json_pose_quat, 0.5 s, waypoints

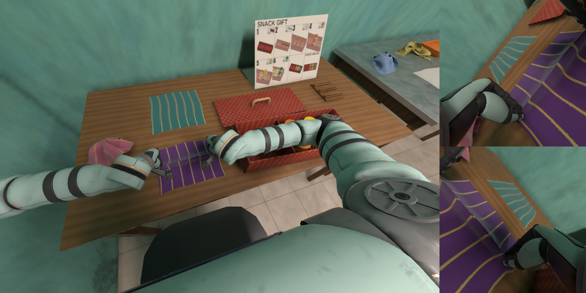R 399 -97 40, 0 0 -100, 99 11 0, 0, tips 11 31 105, 15 41 105, 4 40 106. L 400 105 40, 0 0 -100, -99 11 0, 0, tips 13 -29 106, 16 -40 105, 4 -41 105. Base. Head -17 52. Camera 134 -22 543, 48 -18 -86, -29 -96 4
{"right": {"position": [0.399, -0.097, 0.040], "rotation": [0.000, 0.668, 0.745, -0.003], "gripper": 0.000, "thumb": [0.011, 0.031, 0.105], "index": [0.015, 0.041, 0.105], "middle": [0.004, 0.040, 0.106]}, "left": {"position": [0.400, 0.105, 0.040], "rotation": [0.001, -0.669, 0.743, -0.001], "gripper": 0.000, "thumb": [0.013, -0.029, 0.106], "index": [0.016, -0.040, 0.105], "middle": [0.004, -0.041, 0.105]}, "base": [0.000, 0.000, 0.000], "head": [-0.300, 0.902]}

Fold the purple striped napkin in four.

{"right": {"position": [0.399, -0.098, 0.047], "thumb": [0.015, 0.051, 0.098], "index": [0.016, 0.030, 0.101], "middle": [0.004, 0.035, 0.102]}, "left": {"position": [0.400, 0.106, 0.047], "thumb": [0.015, -0.049, 0.099], "index": [0.016, -0.030, 0.100], "middle": [0.004, -0.036, 0.103]}}
